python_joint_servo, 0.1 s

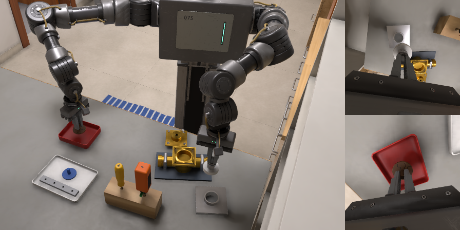R joints 101 73 -124 116 -67 -7 -112, 377 -482 64, 0 0 -100, 89 -46 0, 10. L joints 109 -5 -121 58 -72 33 -40, 628 56 223, 0 0 -100, -21 -98 0, 8. Torso joints 749. Base. Camera 1359 -41 1094, -73 -4 -69, -9 100 3
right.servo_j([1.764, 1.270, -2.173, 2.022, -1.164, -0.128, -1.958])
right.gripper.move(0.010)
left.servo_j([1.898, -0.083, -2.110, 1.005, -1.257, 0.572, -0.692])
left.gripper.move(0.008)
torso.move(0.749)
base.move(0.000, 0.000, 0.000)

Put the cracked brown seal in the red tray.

right.servo_j([1.714, 1.253, -2.173, 1.994, -1.119, -0.146, -1.973])
right.gripper.move(0.000)
left.servo_j([1.901, -0.083, -2.110, 1.006, -1.259, 0.574, -0.692])
left.gripper.move(0.000)
torso.move(0.748)
